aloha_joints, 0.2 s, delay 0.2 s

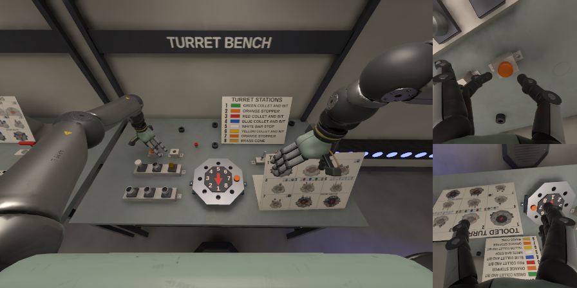R joints 141 56 -124 138 -77 25 77, 372 -264 354, 0 0 -100, 0 100 0, 126, tips 0 -75 145, 23 74 147, 0 74 147, -23 74 147. L joints 83 24 -120 33 -65 23 -15, 669 385 84, -1 0 -100, 52 86 0, 45, tips 0 32 145, 23 -95 135, 0 -31 146, -23 -95 135. Torso joints 851. Base. Head 0 50. Camera 133 0 753, 64 0 -77, 0 -100 0
[1.442, 0.418, -2.094, 0.571, -1.136, 0.402, -0.270, 0.36, 0.000, 0.032, 0.145, 0.023, -0.095, 0.135, 0.000, -0.031, 0.146, -0.023, -0.095, 0.135, 2.458, 0.980, -2.161, 2.414, -1.347, 0.437, 1.341, 1.00, 0.000, -0.075, 0.145, 0.023, 0.074, 0.147, 0.000, 0.074, 0.147, -0.023, 0.074, 0.147, 0.851, 0.000, 0.000, 0.000, 0.000, 0.872]

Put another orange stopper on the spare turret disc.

[1.398, 0.385, -2.116, 0.501, -1.106, 0.434, -0.271, 0.32, 0.000, 0.029, 0.144, 0.023, -0.102, 0.129, 0.000, -0.028, 0.146, -0.023, -0.102, 0.129, 2.458, 0.980, -2.162, 2.413, -1.347, 0.437, 1.340, 1.00, 0.000, -0.075, 0.145, 0.023, 0.074, 0.147, 0.000, 0.074, 0.147, -0.023, 0.074, 0.147, 0.851, 0.000, 0.000, 0.000, 0.001, 0.871]
